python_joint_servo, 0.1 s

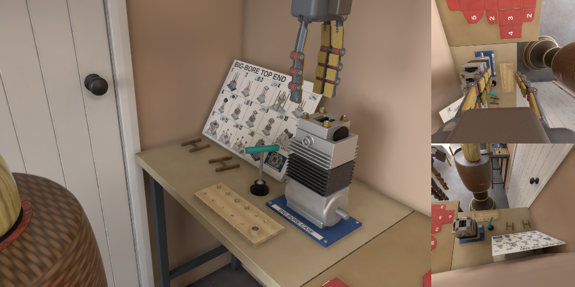R joints 28 8 25 87 0 60 80, 536 -269 373, 0 0 -100, -95 31 0, 60. Torso joints 269. Base. Camera -58 -507 562, 71 54 -44, 61 -79 0
arm.servo_j([0.490, 0.143, 0.441, 1.514, 0.000, 1.039, 1.401])
arm.gripper.move(0.060)
torso.move(0.269)
base.move(0.000, 0.000, 0.000)

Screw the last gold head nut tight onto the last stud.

finish()
